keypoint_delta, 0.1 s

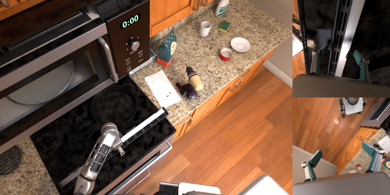R 681 746 311, 0 100 0, -99 0 13, 144. L -191 1251 321, 0 100 0, -61 0 79, 101. Camera 1276, -1 89 46, 100 1 0

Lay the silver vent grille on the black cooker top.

R500500500504500500495500501 L500497500500501500500500500
